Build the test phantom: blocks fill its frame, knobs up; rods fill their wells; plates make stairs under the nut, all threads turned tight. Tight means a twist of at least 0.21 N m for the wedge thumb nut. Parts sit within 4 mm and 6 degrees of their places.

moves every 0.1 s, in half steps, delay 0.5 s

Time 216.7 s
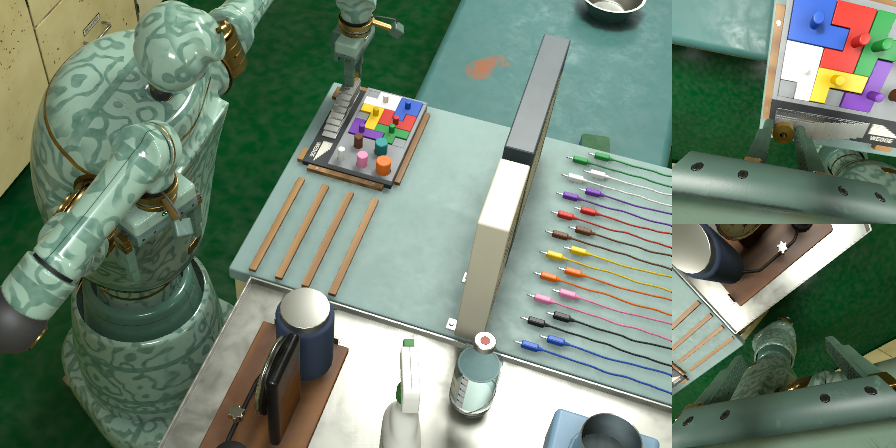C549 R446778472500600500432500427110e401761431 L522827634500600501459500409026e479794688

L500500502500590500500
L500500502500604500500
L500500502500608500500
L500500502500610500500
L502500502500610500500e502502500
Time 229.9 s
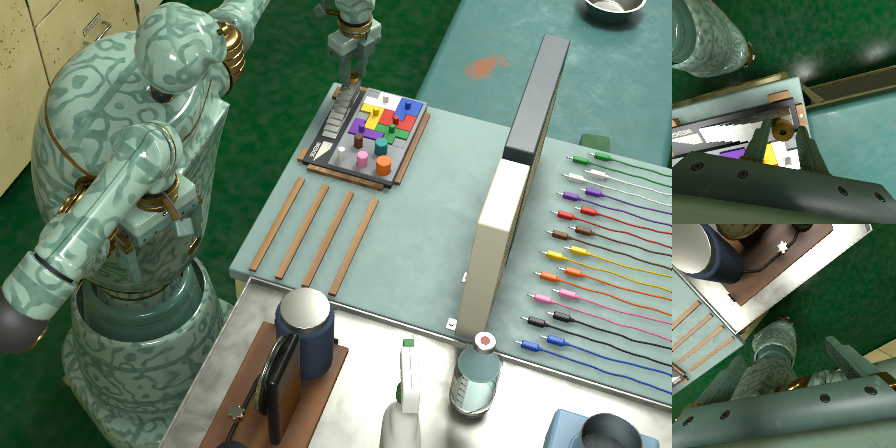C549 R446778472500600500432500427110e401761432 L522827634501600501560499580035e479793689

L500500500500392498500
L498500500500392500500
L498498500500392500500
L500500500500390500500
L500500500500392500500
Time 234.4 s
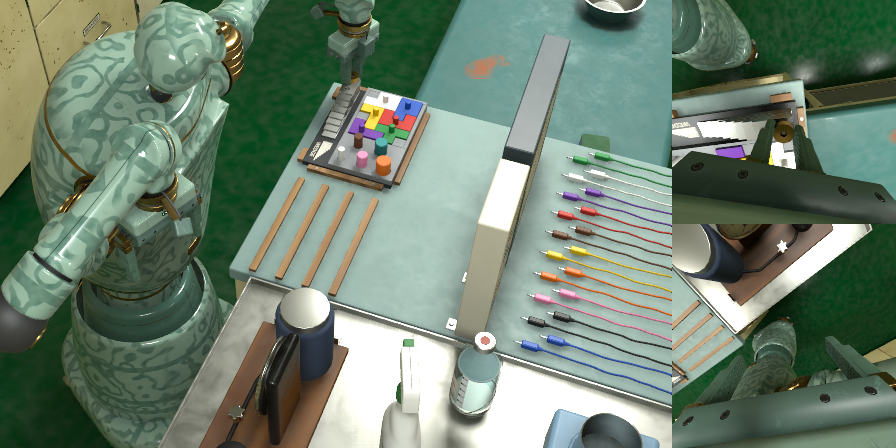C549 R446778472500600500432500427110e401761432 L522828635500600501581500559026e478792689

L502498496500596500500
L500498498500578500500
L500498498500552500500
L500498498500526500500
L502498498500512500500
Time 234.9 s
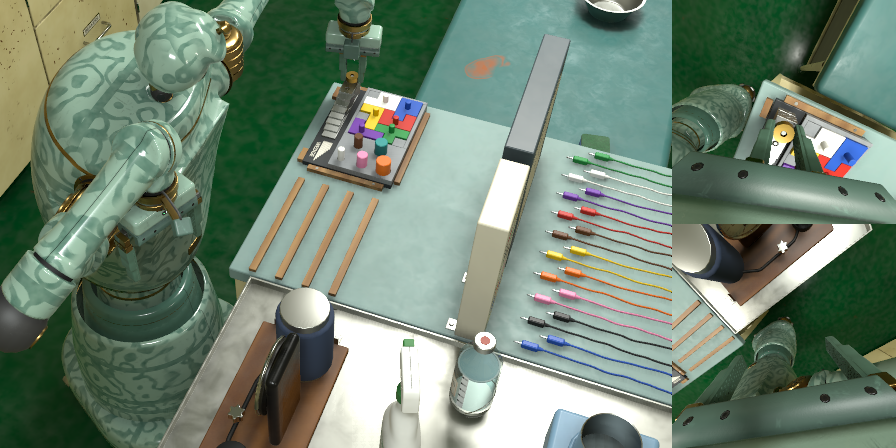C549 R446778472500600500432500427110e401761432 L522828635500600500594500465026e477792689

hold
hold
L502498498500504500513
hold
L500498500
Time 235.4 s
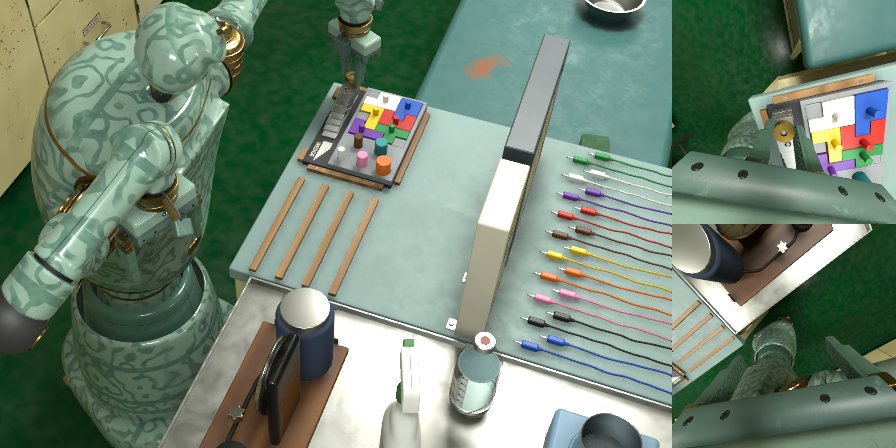C549 R446778472500600500432500427110e401761431 L522828634500600500567500426026e478791689

hold
L498496500
L498490500
L498478500500500500540
L500460500500500500540
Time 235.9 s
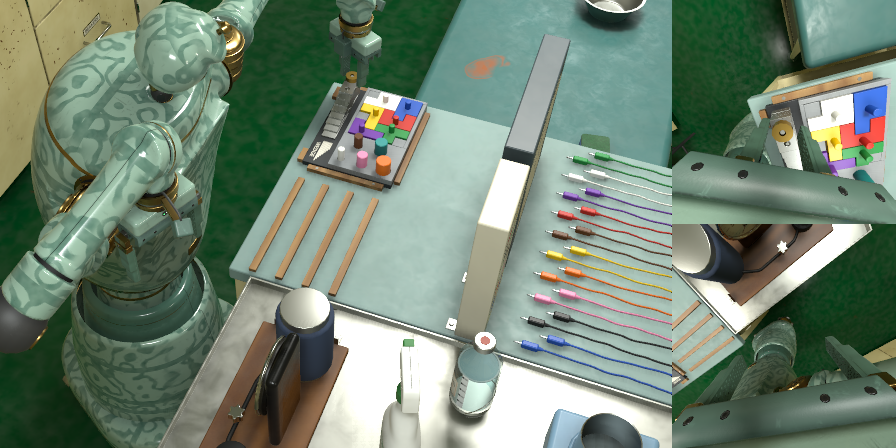C549 R446778472500600500432500427110e401761432 L523828634500600500565500424039e478791689

L500448502500500500540
L502444504500500500538
L503452508
L503468510
L501480510
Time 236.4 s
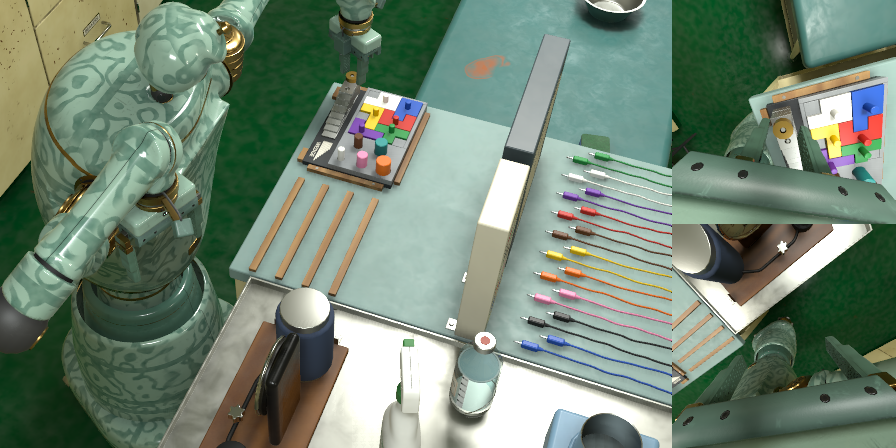C549 R446778472500600500432500427110e401761432 L522824634500600500565500424057e479791688

L501484510
L503484508
L503484510
L503482510
L503478512
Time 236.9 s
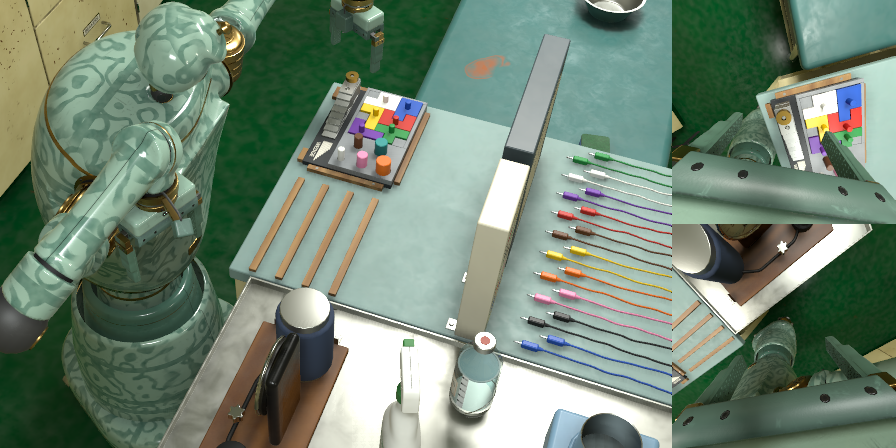C549 R446778472500600500432500427110e401761432 L523812636500600500565500424110e483790687

L505472516
L507468519
L507468519500500498500
L505476514
L503484508
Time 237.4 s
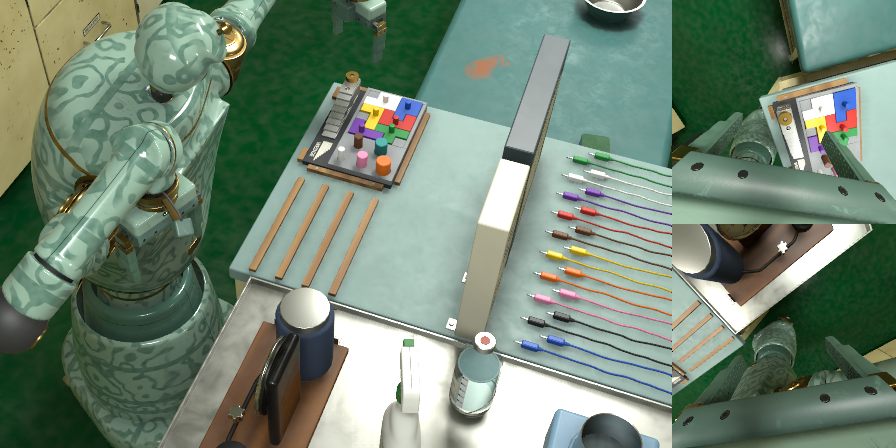C549 R446778472500600500432500427110e401761432 L524808639500600500565500424110e483788687

hold
hold
hold
hold
hold
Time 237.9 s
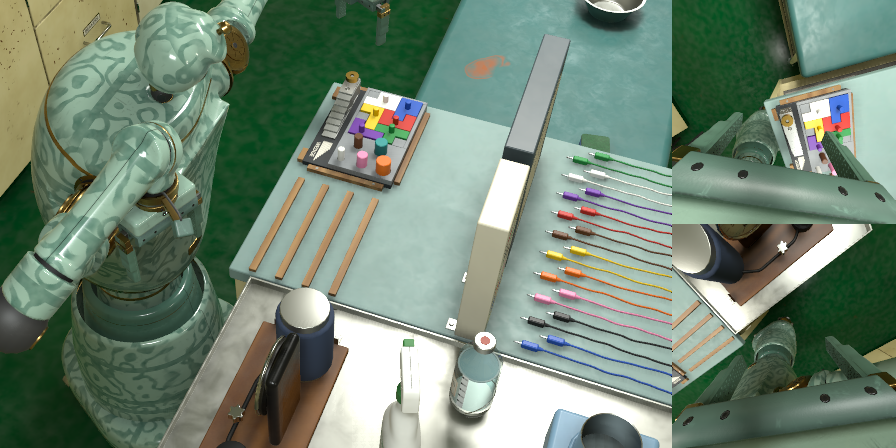C549 R446778472500600500432500427110e401761432 L526801643500600500565500424110e480781687

L500500502
hold
hold
hold
hold
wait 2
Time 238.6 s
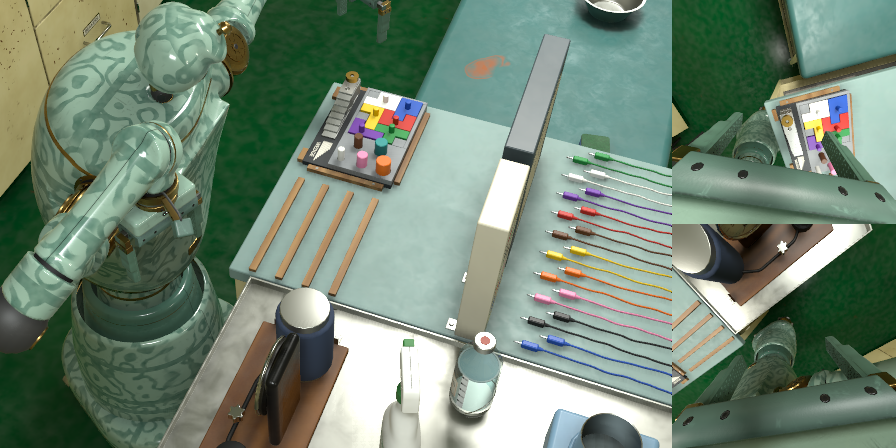C549 R446778472500600500432500427110e401761432 L526800644500600500565500424110e480781687

hold
hold
hold
hold
hold
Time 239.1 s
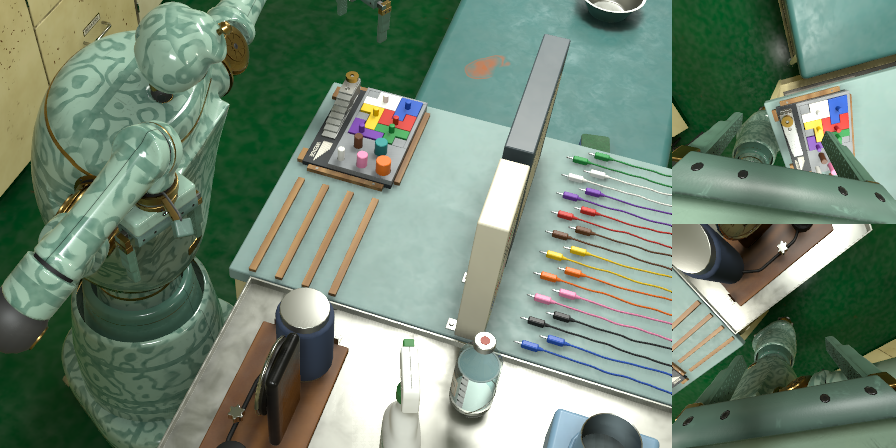C549 R446778472500600500432500427110e401761432 L526800644500600500565500424110e480781687

hold
hold
hold
hold
hold
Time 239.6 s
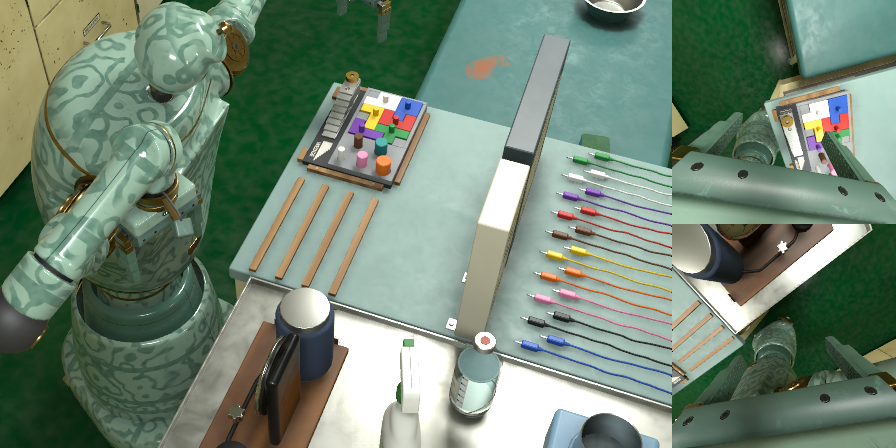C549 R446778472500600500432500427110e401761432 L526800644500600500565500424110e480781687

done
